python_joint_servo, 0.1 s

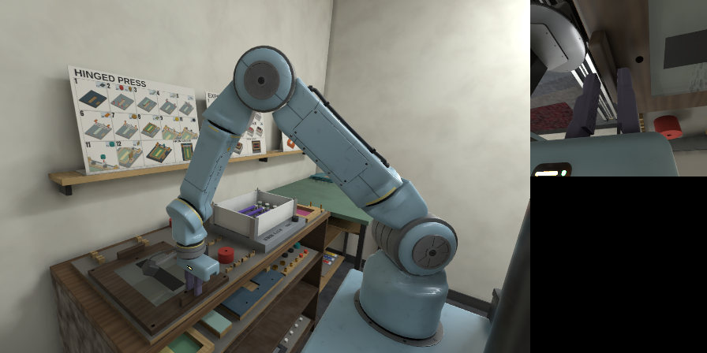R joints -35 42 -14 114 13 30 89, 482 197 859, 0 -1 -100, 100 -1 0, 20. Torso joints 541. Base. Camera 61 528 1254, 54 -81 -21, -82 -57 6
arm.servo_j([-0.617, 0.740, -0.239, 1.991, 0.226, 0.526, 1.558])
arm.gripper.move(0.020)
torso.move(0.541)
base.move(0.000, 0.000, 0.000)

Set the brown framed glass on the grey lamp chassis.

arm.servo_j([-0.606, 0.767, -0.222, 1.997, 0.251, 0.484, 1.556])
